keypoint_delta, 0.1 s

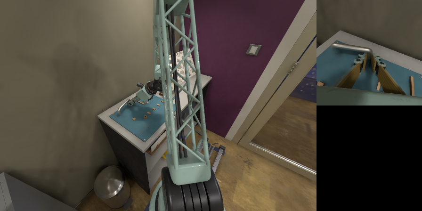R -219 591 761, -69 68 27, 35 -1 94, 18. Head -53 39. Camera 618, 0 63 77, 100 0 0

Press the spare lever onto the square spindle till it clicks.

R500500499496500491504500511 E501499
